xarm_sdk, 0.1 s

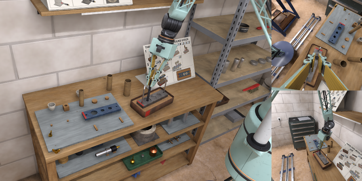R 593 287 186, -12 28 -95, 91 41 1, 12. Camera -273 1015 947, 65 -47 -59, -51 -85 11
arm.set_servo_cartesian([593.4, 286.9, 185.5, 179.5, -17.9, 114.5])
arm.set_gripper_position(60)

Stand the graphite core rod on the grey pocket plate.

arm.set_servo_cartesian([593.3, 286.8, 185.8, 179.5, -17.9, 114.5])
arm.set_gripper_position(124)
